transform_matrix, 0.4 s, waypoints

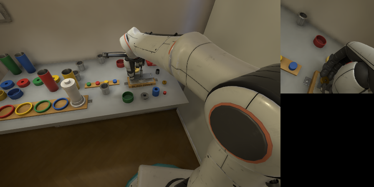R 591 271 67, 0 0 -100, 99 15 0, 13, tips 17 49 175, 34 82 176, 9 85 177, -14 61 79, -31 60 72. Base. Camera 19 165 556, 66 6 -74, 10 -100 0
matrix: -0.148 0.989 0.003 0.591 0.989 0.148 0.003 0.271 0.003 0.003 -1.000 0.067; gripper: 0.013; thumb: 0.017 0.049 0.175; index: 0.034 0.082 0.176; middle: 0.009 0.085 0.177; ring: -0.014 0.061 0.079; little: -0.031 0.060 0.072
base: 0.000 0.000 0.000

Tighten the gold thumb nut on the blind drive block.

matrix: -0.141 0.990 0.005 0.592 0.990 0.141 0.002 0.271 0.001 0.005 -1.000 0.068; gripper: 0.017; thumb: 0.016 0.047 0.176; index: 0.034 0.084 0.176; middle: 0.009 0.087 0.177; ring: -0.014 0.062 0.079
